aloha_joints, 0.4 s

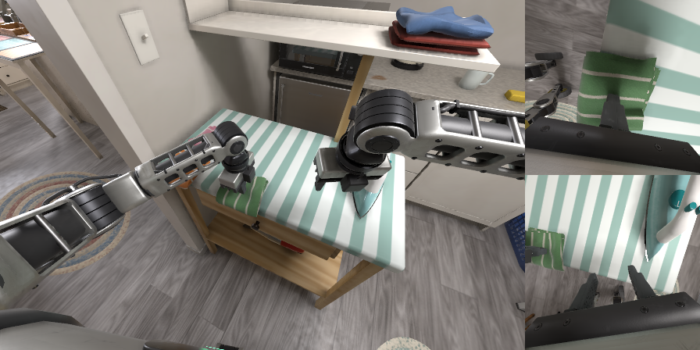R joints 82 38 -86 122 67 -90 73, 408 -102 1018, 30 0 -95, 18 -98 5, 54. L joints 45 27 -56 91 47 -94 -57, 468 128 875, 9 -2 -100, 96 -27 10, 0. Torso joints 485. Base. Head 9 49. Camera 117 12 1355, 65 10 -75, 15 -99 0
[0.779, 0.464, -0.971, 1.595, 0.821, -1.641, -0.989, 0.00, 1.432, 0.655, -1.503, 2.130, 1.163, -1.577, 1.272, 0.49, 0.485, 0.000, 0.000, 0.000, 0.151, 0.850]

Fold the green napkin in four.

[0.766, 0.475, -0.972, 1.610, 0.825, -1.640, -0.988, 0.00, 1.432, 0.654, -1.503, 2.129, 1.163, -1.578, 1.271, 0.49, 0.485, 0.000, 0.000, 0.000, 0.151, 0.850]
